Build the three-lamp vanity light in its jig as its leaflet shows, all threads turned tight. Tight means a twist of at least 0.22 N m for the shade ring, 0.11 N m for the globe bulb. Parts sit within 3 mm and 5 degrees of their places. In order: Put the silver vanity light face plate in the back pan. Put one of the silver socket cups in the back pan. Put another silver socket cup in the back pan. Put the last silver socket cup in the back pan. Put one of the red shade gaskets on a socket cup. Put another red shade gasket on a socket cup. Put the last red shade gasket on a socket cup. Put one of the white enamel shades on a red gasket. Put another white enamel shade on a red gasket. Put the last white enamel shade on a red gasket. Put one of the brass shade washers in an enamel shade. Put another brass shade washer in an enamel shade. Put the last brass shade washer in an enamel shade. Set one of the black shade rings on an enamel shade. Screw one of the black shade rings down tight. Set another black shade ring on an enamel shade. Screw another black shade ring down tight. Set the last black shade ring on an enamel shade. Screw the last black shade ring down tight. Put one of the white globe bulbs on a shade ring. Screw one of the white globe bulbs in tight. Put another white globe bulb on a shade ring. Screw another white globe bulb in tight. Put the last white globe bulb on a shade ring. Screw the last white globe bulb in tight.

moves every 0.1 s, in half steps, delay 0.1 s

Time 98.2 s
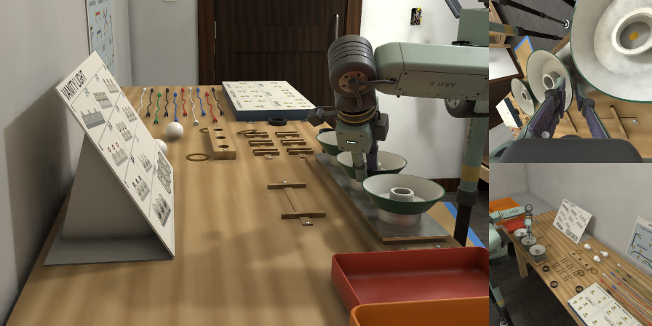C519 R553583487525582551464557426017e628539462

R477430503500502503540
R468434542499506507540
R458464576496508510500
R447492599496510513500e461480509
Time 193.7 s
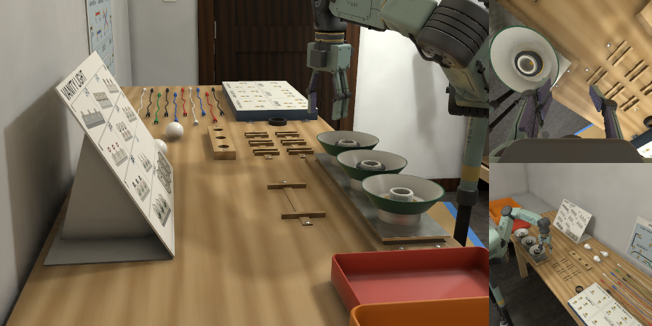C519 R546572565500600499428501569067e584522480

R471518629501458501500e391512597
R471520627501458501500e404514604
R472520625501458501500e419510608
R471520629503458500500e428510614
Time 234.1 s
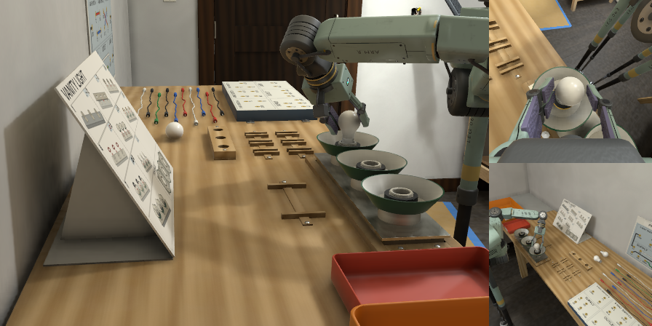C519 R555573538547575546585475454057e607525469

R503500503451462514500e523494497
R503500503452458515500e518498498
R500500503454454520500e516498498
R501502501457452522500e518484504
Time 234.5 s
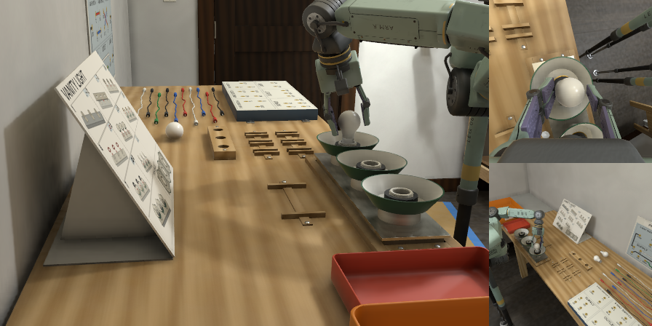C519 R556573538527593526596475491057e611524469

R501502501460452525500e519472509
R501502501464452526500e520466514
R503500503469460523486e510476510
R501500501485478513500
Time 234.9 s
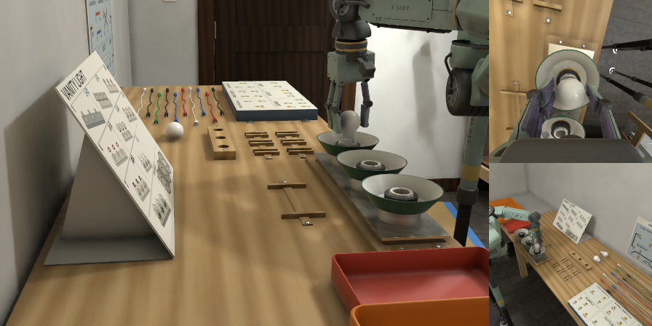C519 R556573539503600504596496529057e615519470

hold
hold
R503500500500500500494
hold
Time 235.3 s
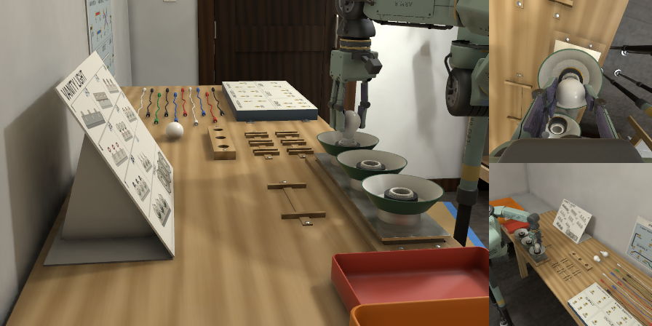C519 R556573539499600500594501535046e616517471

hold
hold
R501500499500544497500
R501502499500586497500e463558478
R501502499500610497500
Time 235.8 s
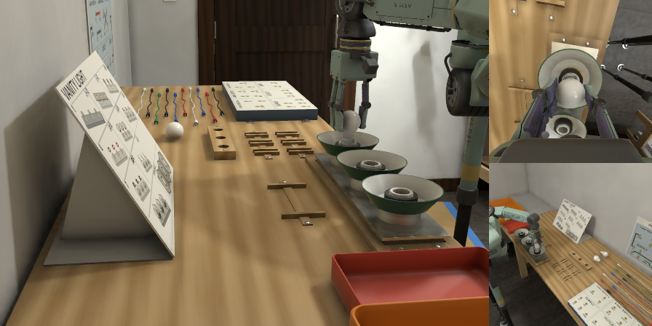C519 R556573539499600499599501515045e615519470

R503502500500618497500
R503502500500624497500e471548489
R501502499500624497500e487522496
R501502499500622497500e497504500
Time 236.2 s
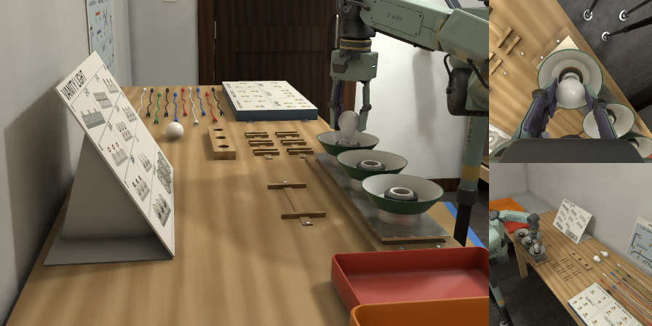C519 R556573539499600500575501434045e607532466

R501502499499622499500e494506500
R503502500499622499500e496502502
R501502499497622497500e499494501
R501502499497624497500e503488503
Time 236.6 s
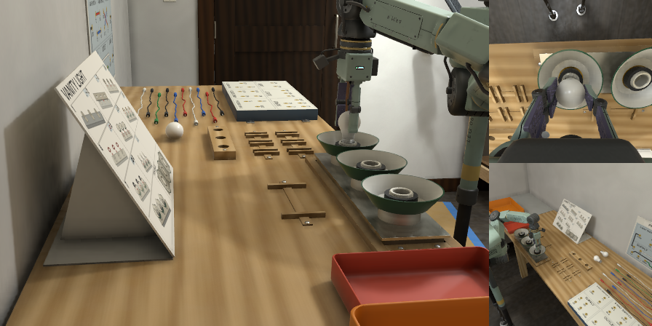C519 R556574539499600501496501400045e606534466

R501502499497620500500e499498501
R501502499497622500500e497500500
R503502500497624500500e499496501
R503502500497620500500e504490501
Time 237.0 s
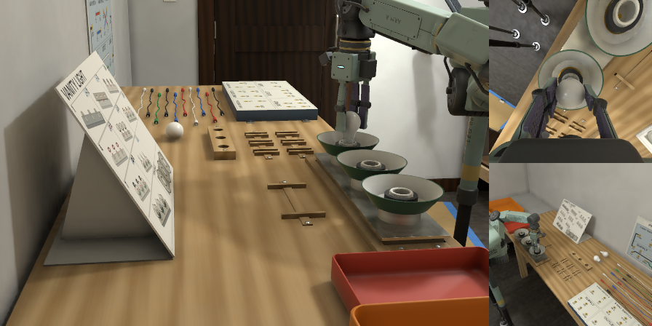C519 R556574539500600500419500442045e606534466

R501502499499620501500e504494501
R501502499500622500500e506496500
R503502500500622500500e497506500
R503502500500622500500e497506500
